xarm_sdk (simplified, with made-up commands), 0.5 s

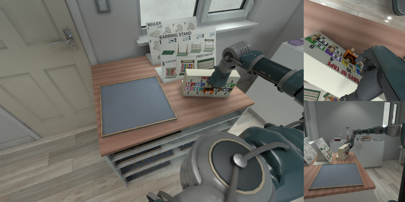R 212 -706 982, 51 -67 -54, -33 43 -84, 58, tips 15 -3 124, 15 97 125, 6 44 74, -10 40 66, -22 39 59. Base. Head -50 48. Camera 100 -67 1421, 43 -51 -74, -77 -64 0
arm.set_servo_cartesian([211.7, -706.4, 982.5, -122.5, -0.1, -142.4])
arm.set_gripper_position(516)
arm.move_thumb(15.0, -3.1, 124.3)
arm.move_index(14.7, 96.6, 125.4)
arm.move_middle(6.1, 43.5, 74.2)
arm.move_ring(-9.9, 40.4, 65.5)
arm.move_little(-21.6, 39.5, 59.3)
base.move(0.0, 0.0, 0.0)
head.move(-50.0, 47.7)

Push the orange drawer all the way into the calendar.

arm.set_servo_cartesian([210.4, -704.2, 980.0, -123.9, 0.0, -142.4])
arm.move_thumb(15.2, -3.5, 124.3)
arm.move_index(14.8, 96.8, 125.4)
arm.move_middle(6.1, 43.7, 73.9)
arm.move_ring(-10.0, 40.9, 65.0)
arm.move_little(-21.3, 39.5, 59.0)
base.move(0.1, -0.1, 0.0)
